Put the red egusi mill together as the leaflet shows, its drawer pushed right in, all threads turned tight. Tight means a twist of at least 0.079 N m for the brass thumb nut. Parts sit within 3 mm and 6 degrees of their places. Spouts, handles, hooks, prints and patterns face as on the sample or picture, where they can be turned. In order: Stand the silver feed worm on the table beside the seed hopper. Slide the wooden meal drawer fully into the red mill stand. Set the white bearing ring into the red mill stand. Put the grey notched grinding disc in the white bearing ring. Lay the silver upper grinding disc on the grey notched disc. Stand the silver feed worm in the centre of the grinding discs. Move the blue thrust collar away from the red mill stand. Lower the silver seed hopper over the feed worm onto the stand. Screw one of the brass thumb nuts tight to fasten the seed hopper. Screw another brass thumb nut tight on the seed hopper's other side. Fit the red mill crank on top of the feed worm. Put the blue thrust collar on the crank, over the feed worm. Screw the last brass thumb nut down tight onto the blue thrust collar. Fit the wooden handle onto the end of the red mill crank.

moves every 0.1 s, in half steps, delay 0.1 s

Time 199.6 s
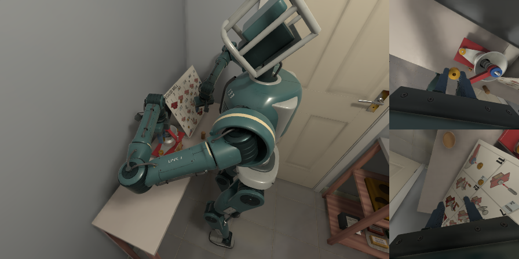C544 R510676473488593535405499469047e552602515 L463659396500600500520500598026e458616322

L505482587500536500500
L505488589502532501500
L504498577502524501500
L503506555500516500500
L501508531500508500500
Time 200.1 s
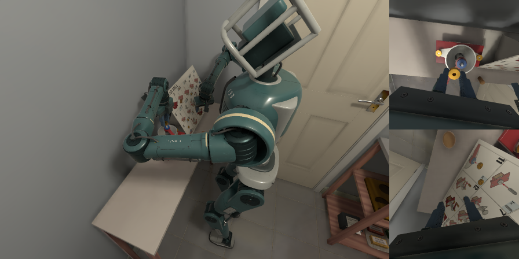C544 R510676473488593535405499469047e552602515 L463655419500600500549500587026e457612345

L499504515
L499502504
hold
hold
hold
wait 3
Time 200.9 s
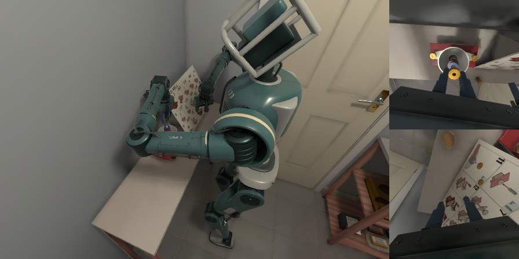C544 R510676473488593535405499469047e553602515 L464656423500600500552500585026e458612350

L501508498
L501518496501502498500
L500524498
L500524500
L500520500
L500516500
